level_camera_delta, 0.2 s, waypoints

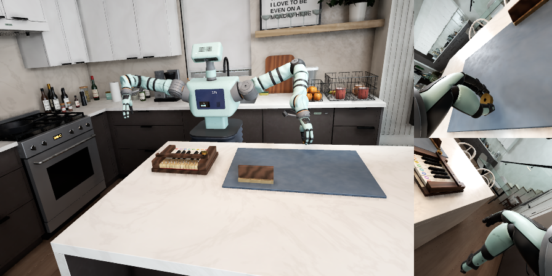R -469 328 1462, 0 100 0, -4 0 -100, 81, tips 13 -10 103, 20 89 104, 5 90 105. L 447 472 1213, 0 100 0, -20 0 98, 20, tips 13 -23 104, 20 -55 105, 5 -57 105. Base. Camera 1450, -3 33 95, 100 8 0

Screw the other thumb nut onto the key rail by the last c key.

R500500501500500500500t500500499i500500500m500500500 L484479500500499500486t501489497i499505499m500506498 B500500500
